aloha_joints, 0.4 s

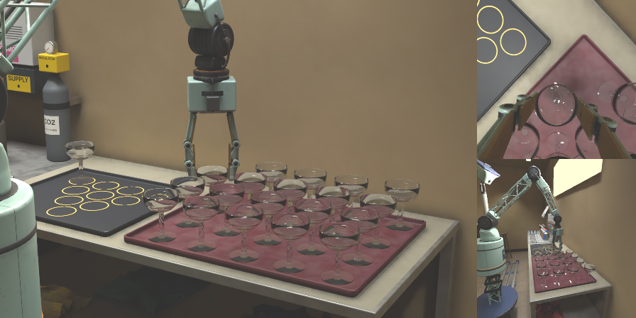R joints 14 42 114 -1 24 -44, 708 -176 891, 0 0 -100, 50 -86 0, 83. Torso joints 160. Base. Camera -1003 -1030 1459, 88 40 -27, 42 -91 1
[0.252, 0.733, 1.990, -0.010, 0.418, -0.771, 0.47, 0.160, 0.000, 0.000, 0.000]

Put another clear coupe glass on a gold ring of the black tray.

[0.236, 0.683, 1.988, -0.009, 0.469, -0.757, 0.43, 0.160, 0.000, 0.000, 0.000]
